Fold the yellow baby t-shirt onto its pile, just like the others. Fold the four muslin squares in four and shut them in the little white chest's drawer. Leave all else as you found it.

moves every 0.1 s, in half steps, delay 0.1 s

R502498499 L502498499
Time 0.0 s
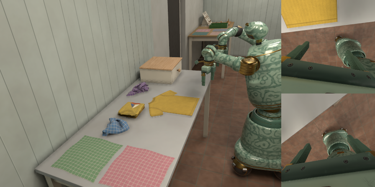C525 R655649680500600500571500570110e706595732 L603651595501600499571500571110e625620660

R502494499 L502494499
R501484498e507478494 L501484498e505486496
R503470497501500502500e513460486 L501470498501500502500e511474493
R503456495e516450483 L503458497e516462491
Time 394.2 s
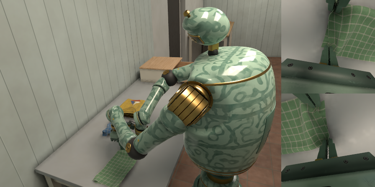C525 R481691475487599503543503590005e530608526 L457692483508599491456496410002e483640422

R502504499 L502506499
hold
hold
R502506499
hold
hold
R502504499 L502504499
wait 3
R502506499
L501506498
hold
hold
R502504499501502504500 L502496499499500498512
R502502499505502511500 L502488499500500500523
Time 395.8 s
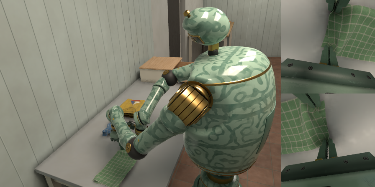C525 R481691475486599503543504590005e530608526 L457692483509599491456496410014e483640422

R502502499506500515500 L505486503501502504500
R502500499506500513500 L511488503502502508510
R502500499504500507500 L516492504503500510500
R500502500503500503495 L513492503503500510500
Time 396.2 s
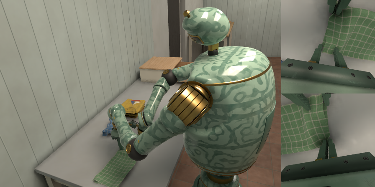C525 R481691475478597507543504590005e530608527 L459690483504600493456495410035e484641421

L509496502502500506500
hold
hold
hold
L500498500
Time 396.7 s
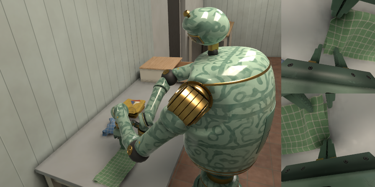C525 R481691475477597507543503590002e530607526 L460689484502600493456495410035e485641420

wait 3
L502502499
L502508499501500502500
L504512499
L504512501502500501500
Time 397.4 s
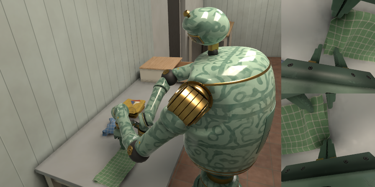C525 R481691475477597507543503590002e530607526 L461691484501600494456495410035e485642420

L502512501503500503500
L502512501
L502510499
L504508499
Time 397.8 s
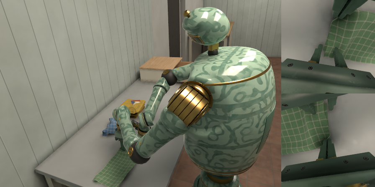C525 R481691475477597507543503590002e530607526 L461693484499600495456495410035e486643419

L502508499
hold
L504506499
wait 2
L502504499
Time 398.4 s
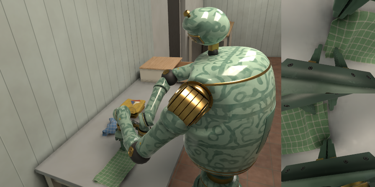C525 R481691475477597507543503590002e530608526 L461693484499600495456494410035e486643419

L501504498500500500495
L501506496
L500506494501500498496
L500504492
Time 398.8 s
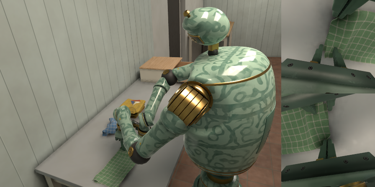C525 R481691475477597507543503590002e530608526 L461693483498600495456495410026e486643419

L498504494499500498495
L498506492
L498506494500500500496
L498504492
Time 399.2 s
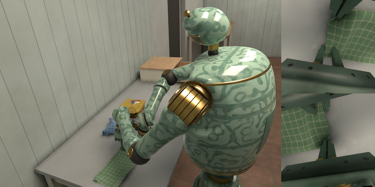C525 R481691475477597507543503590002e530608526 L460693483499600495456495410018e485643418

L498506492500500500495
L498506492
L500506494499498498493
L500504494499498498494
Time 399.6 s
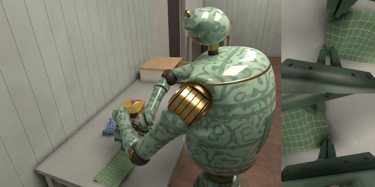C525 R481691475477597507543503590002e530608526 L460692482499600495456495410004e485643417

L501506498500500500495
hold
hold
L499504498
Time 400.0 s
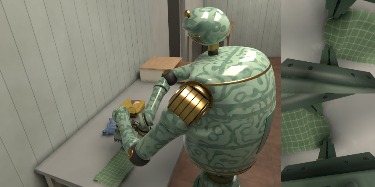C525 R481691475477597507543503590002e530608526 L460692481499600495456495410002e485643417

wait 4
R501490498501500498500 L499492498503500495500
R500476494503502497500 L499478496504500493500
R497462490503502497500 L496464495504498493500
R497456490503500495500 L495456491502498493500
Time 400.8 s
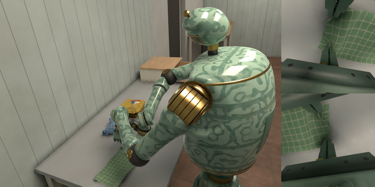C525 R481688475479597509544502590002e528605526 L460690481502600497456498410002e484642416

R495454491 L495454491
R495456489 L495456489499500496500
R496462486499500498500 L495460491
R499468488 L498466492499502496500
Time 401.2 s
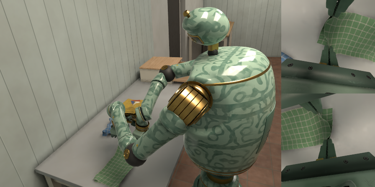C525 R480678472481598509544500590002e526599525 L458680479505600498457500410002e480640414

R498482494 L498480494
hold
R500498500
hold
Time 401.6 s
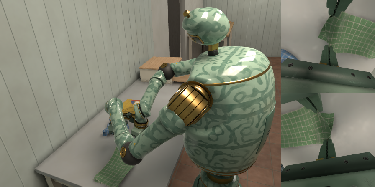C525 R480675471481598509544500590002e526598524 L458677478507600497456500410002e478638414

L502500499
hold
R501504502 L502502499
R504518507 L504514505499498502500
R507534511499500502500 L508528512499498504500
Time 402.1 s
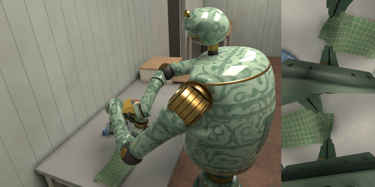C525 R480678472481598509544500590002e526599525 L458679479506600496457499410002e479639414

R508542514497500505500 L509536516500500506500
R509544516499500504500 L509538516500500506500
R508544514499500504500 L508536514500500506500
R508540512499500504500 L508534512500500506517
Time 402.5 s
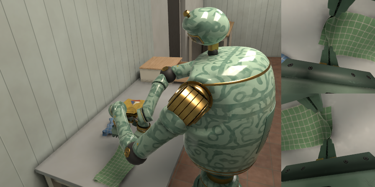C525 R482687475478597508544502590002e529605527 L460687482502600496457497410002e483641417

R506524509 L507518511
R503508503 L504502507501500502531
L501492504
L503492503
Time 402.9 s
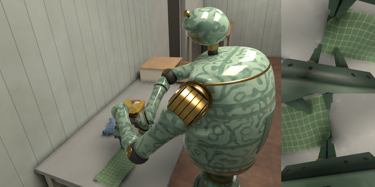C525 R482689476477597508543503590002e530607528 L461688483500600496457496410037e484642418

hold
hold
L500498500
hold
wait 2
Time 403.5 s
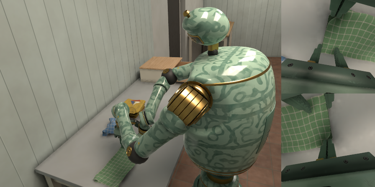C525 R482689476477597508543503590002e530607528 L461687484500600496457496410037e484642418

L502504499
L502512501
L505518503
L505520505502500501500
L505520505
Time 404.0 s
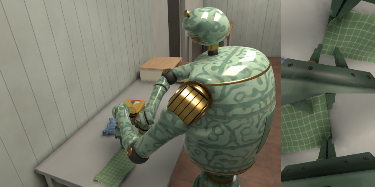C525 R482689476477597508543503590002e530607528 L461690484500600496457496410037e485642419

L503520503
L502516501
L502514501
L502510501
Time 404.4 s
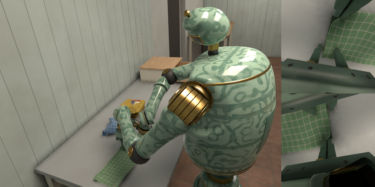C525 R482689476477597508543503590002e530607528 L462693485499600497457497410038e485642419

L504508499
R498500501 L504506499
hold
L502504501
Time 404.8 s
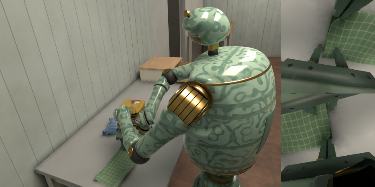C525 R482689476477597508543503590002e530607528 L462693485499600496457496410038e485643419

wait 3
L504506499501502498500
L504506499499502498500
L502504499498502499500
hold
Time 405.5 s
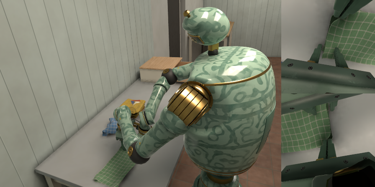C525 R482689476477597508543503590002e530607528 L462693485499600495456495411038e485642419

hold
L502506499
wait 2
L502506499500498500500
L502504499496498501500
hold
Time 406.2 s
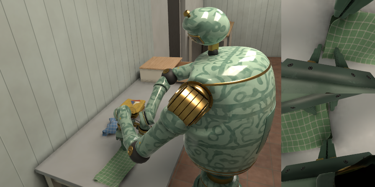C525 R482689476477597508543503590002e530607528 L462693485498600493456493410037e485642420

hold
L502506499
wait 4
L502506499498500501500
L501504498498500501496
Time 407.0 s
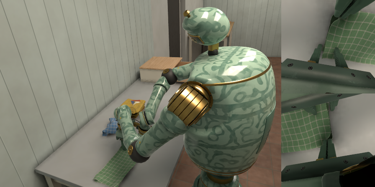C525 R482689476477597508543503590002e530607528 L462693485498600494456494410037e485642420

L501506496
L500506494498500501493
L498504492
L497504490498500501495
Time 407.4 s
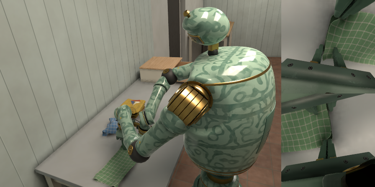C525 R482689476477597508543503590002e530607528 L462693485498600493456493410030e485642420

L497506490
L498506492498500501496
L498506492496500501500
L498506492496500501497
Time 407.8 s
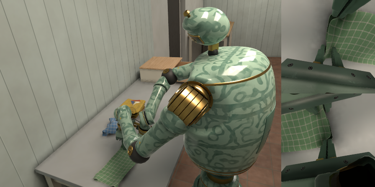C525 R482689476477597508543503590002e530607528 L461693484497600493456492410021e485642420

L498506492
L497504490498500501495
L497506488
L498506494498500501494
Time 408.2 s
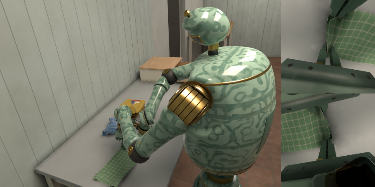C525 R482689476477597508543503590002e530607528 L461693483497600491456491410013e485642419

L499504496498500501494
hold
hold
hold
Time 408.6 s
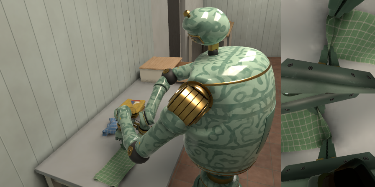C525 R482689476477597508543503590002e530607528 L461693482496599491456490411006e485642419

L501506498498498499490
hold
L501504498500500500500
hold
